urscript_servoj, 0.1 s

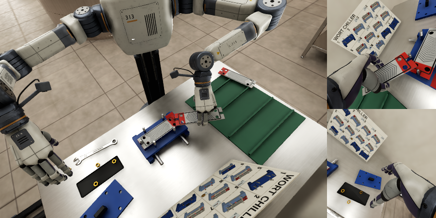R joints 86 61 -66 87 85 -73 3, 625 -349 293, 0 0 -100, 93 37 0, 96, tips 15 -12 123, 21 106 124, 4 106 125, -13 107 122, -28 104 102. L joints 90 46 -102 120 48 -67 76, 521 122 129, 0 0 -100, -99 17 0, 54, tips 15 -12 124, 23 -81 126, 6 -82 125, -10 -43 56, -22 -42 51. Torso joints 743. Base. Camera 875 -59 745, -57 6 -82, 25 96 -10
servoj([1.5013, 1.0614, -1.1578, 1.5210, 1.4769, -1.2737, 0.0584]) # right
rq_move(0) # right
set_thumb([0.015, -0.012, 0.123]) # right
set_index([0.021, 0.106, 0.124]) # right
set_middle([0.004, 0.106, 0.125]) # right
set_ring([-0.013, 0.107, 0.122]) # right
set_little([-0.028, 0.104, 0.102]) # right
servoj([1.5786, 0.7978, -1.7763, 2.1027, 0.8415, -1.1725, 1.3257]) # left
rq_move(112) # left
set_thumb([0.015, -0.012, 0.124]) # left
set_index([0.023, -0.081, 0.126]) # left
set_middle([0.006, -0.082, 0.125]) # left
set_ring([-0.010, -0.043, 0.056]) # left
set_little([-0.022, -0.042, 0.051]) # left
set_torso([0.743])
set_base([0.000, 0.000, 0.0000])

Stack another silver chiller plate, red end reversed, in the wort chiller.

servoj([1.5016, 1.0627, -1.1568, 1.5215, 1.4785, -1.2736, 0.0580]) # right
servoj([1.5500, 0.5335, -1.7365, 2.0348, 0.8248, -1.4348, 1.6427]) # left
rq_move(151) # left
set_thumb([0.016, -0.021, 0.124]) # left
set_index([0.023, -0.076, 0.125]) # left
set_middle([0.006, -0.078, 0.124]) # left
set_ring([-0.010, -0.043, 0.055]) # left
